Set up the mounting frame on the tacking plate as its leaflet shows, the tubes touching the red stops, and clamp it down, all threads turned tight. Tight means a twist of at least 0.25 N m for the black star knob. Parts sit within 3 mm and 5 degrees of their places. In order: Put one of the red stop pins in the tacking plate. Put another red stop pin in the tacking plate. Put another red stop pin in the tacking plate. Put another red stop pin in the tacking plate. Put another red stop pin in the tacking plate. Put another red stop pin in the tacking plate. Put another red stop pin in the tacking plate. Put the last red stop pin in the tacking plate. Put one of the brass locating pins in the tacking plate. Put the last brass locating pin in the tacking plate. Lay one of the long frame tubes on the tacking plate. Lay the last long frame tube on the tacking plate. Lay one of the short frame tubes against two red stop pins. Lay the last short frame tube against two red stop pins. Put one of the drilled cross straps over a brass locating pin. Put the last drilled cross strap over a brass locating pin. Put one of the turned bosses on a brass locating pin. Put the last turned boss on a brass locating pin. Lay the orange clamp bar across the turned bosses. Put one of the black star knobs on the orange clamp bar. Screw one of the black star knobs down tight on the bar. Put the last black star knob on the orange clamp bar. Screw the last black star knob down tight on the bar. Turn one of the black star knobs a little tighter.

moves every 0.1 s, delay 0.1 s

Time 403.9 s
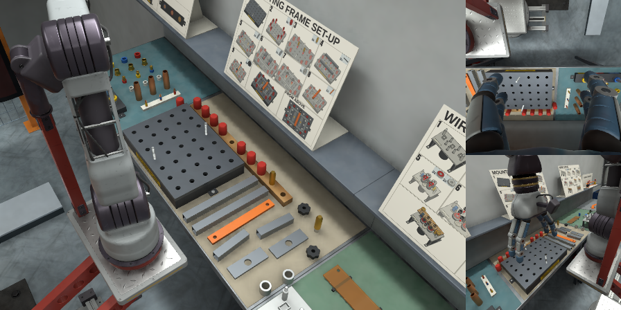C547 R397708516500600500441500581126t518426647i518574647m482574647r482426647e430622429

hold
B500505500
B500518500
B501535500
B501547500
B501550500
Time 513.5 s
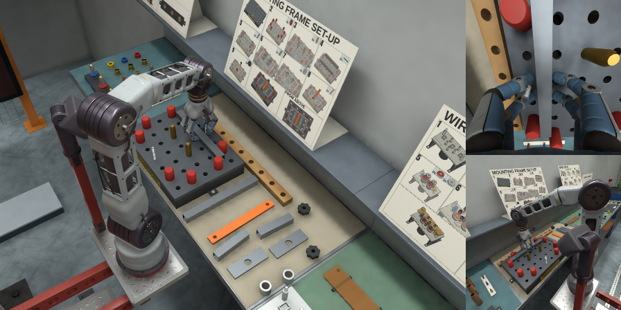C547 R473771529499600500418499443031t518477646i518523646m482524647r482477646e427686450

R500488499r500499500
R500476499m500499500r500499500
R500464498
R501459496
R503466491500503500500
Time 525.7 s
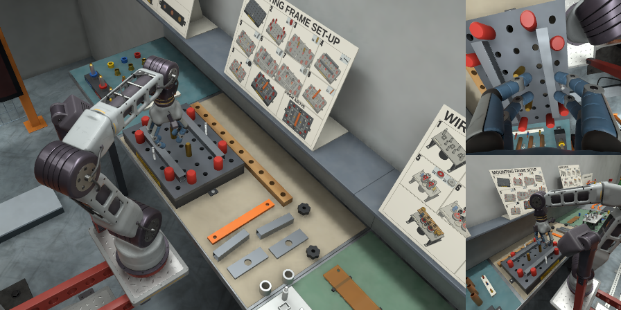C547 R453752501498600501409499459035t518475646i518526646m482526646r482475646e411693416

R535512475499519499500
R535512474499519499500
R535512474499519499500t500502500i500496500m500496500r500504500
R535512475499519499500t500500501i500500501m500500501r500500501
R535512475499518499500m500501500
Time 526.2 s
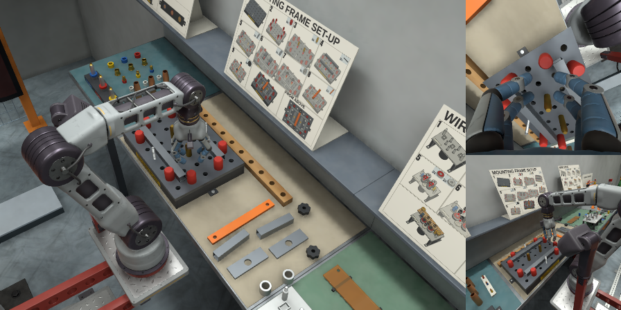C547 R472758487499600501400499493032t518476646i518524646m482524646r482476646e400692426

R536511475499518499500
R536512475499519499500i500501500m500501500r500499500
R536512475500519499500
R535512475500519499500
R536511475499519499500
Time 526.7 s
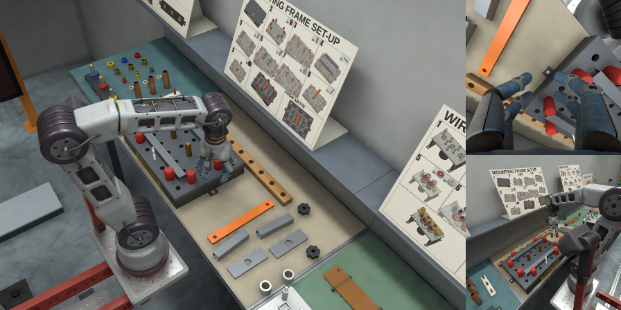C547 R491764474499600501404499526035t518475647i518525647m482526647r482475647e402689440

R536511475499519499500
R536512475499519499500
R535512475499519499500
R535512475499518499500
R535511475499518499500
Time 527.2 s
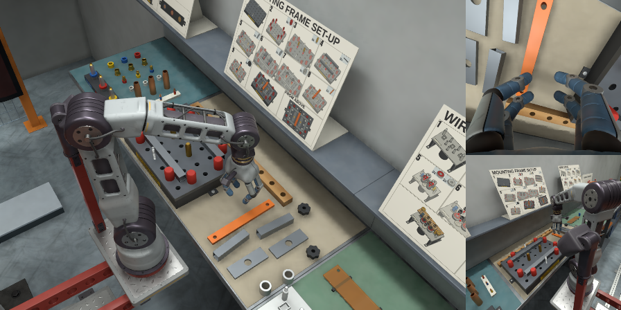C547 R510770461500600501418500558035t518475647i518526647m482526647r482475647e417686448

R536511475500519499500
R535511475500519499500
R535511475499518499500
R530511478499516499500t500499500r500499500
R522510484500512499500
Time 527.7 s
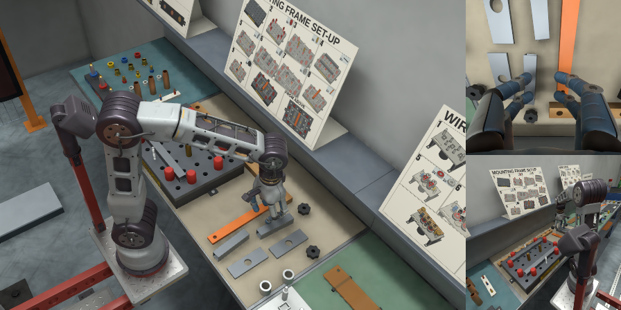C547 R529776448501600500442500582035t518475647i518526647m482526647r482475647e436686450

R513507491500507499500
R506503496
R501501499
R500500500500500500500
hold
R500505500
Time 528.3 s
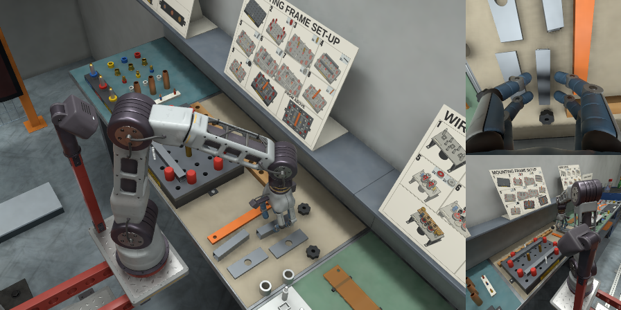C547 R534778444501600500450500586036t518474647i518526647m482526647r482474647e443687449

R499514501
R499518501499500500500
R499517500
R500511500
R500506500
